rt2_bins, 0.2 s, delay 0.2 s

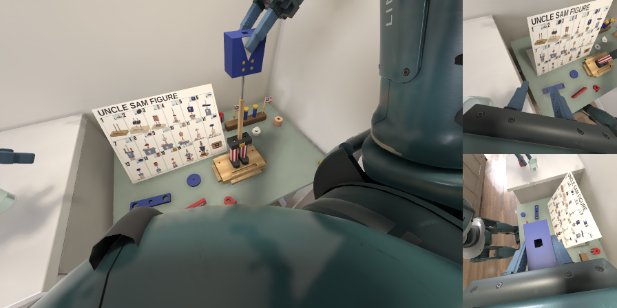R 432 -255 464, 5 64 -76, 100 -7 0, 44. L 466 253 332, 43 -37 -82, -65 -76 0, 45. Base. Head -29 52. Camera 96 -36 574, 54 -30 -78, -48 -88 0

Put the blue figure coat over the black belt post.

0 128 128 109 126 129 128 177 128 128 128 128 128 128 152 128 128 128 128 128
